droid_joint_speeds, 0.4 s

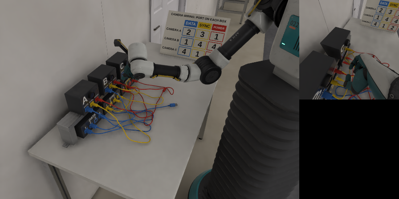R joints 33 7 75 -28 -103 133, 550 -405 147, 49 -15 -86, -65 -72 -24, 8, tips 17 31 106, 18 64 108, 6 44 70, -10 40 62, -22 40 55. Torso joints 452. Base. Camera 734 465 722, -27 -74 -62, -94 33 1

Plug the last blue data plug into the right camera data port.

[-0.02, -0.01, 0.04, -0.01, -0.02, -0.01, 0.92, 0.000, 0.000, 0.000, 0.000, 0.000, 0.000, 0.000, -0.002, 0.002, 0.000, -0.001, 0.005, -0.002, -0.001, 0.005, 0.000, 0.000, 0.000, 0.000]
